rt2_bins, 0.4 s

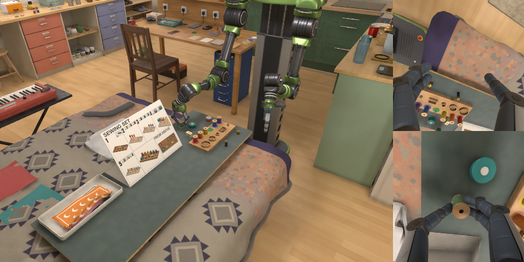R 614 -286 54, -1 6 -100, -27 96 6, 19, tips 0 -17 143, 12 19 146, -12 19 146. L 517 230 177, 1 0 -100, 94 34 1, 100, tips 0 59 146, 12 -58 146, -12 -58 146. Base. Camera 1828 671 1042, -68 -47 -56, -56 83 -1

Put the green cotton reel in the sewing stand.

0 117 151 148 133 128 128 246 128 128 128 128 128 128 128 128 128 128 128 128 128 128 128 53 128 128 128 128 128 128 128 128 128 128 128 128
